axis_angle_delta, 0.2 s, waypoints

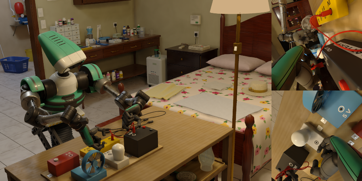R 727 -127 124, 5 95 -31, 19 -31 -93, 12, tips 17 28 106, 18 66 108, 6 43 74, -10 40 66, -21 39 60. L 769 11 139, 83 -35 -43, 40 92 3, 2, tips 17 -34 107, 18 -57 109, 7 -46 63, -10 -43 55, -22 -42 51. Camera 1944 -902 815, -74 59 -31, 64 77 -5

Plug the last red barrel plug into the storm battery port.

right position: 0.0 0.0 0.0; gripper: 1.2; thumb: 0.0 -0.1 0.0; index: 0.0 0.0 0.0; middle: 0.0 0.0 0.0; ring: 0.0 0.0 0.0; little: 0.1 0.0 -0.1
left position: 0.0 -0.1 -0.7; rotation: -0.79 -0.60 0.13 0.4; gripper: 0.0; thumb: 0.1 -1.0 -0.5; index: 0.2 1.0 -0.6; middle: 0.0 0.1 0.0; ring: 0.0 0.0 0.0; little: 0.0 0.0 0.0
